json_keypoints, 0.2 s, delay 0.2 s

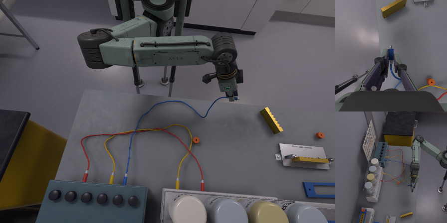R 608 250 141, 15 46 -88, 95 -32 -1, 12. Base. Camera 887 -87 697, -39 12 -91, 14 99 7
{"arm": {"points": [589.5, 195.3, 245.7, 592.6, 255.2, 140.6, 622.5, 245.0, 140.4]}, "base": [0.0, 0.0, 0.000]}

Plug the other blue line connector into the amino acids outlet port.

{"arm": {"points": [621.8, 190.4, 239.1, 641.4, 249.1, 135.8, 654.8, 234.7, 132.1]}, "base": [0.2, 0.0, 0.000]}
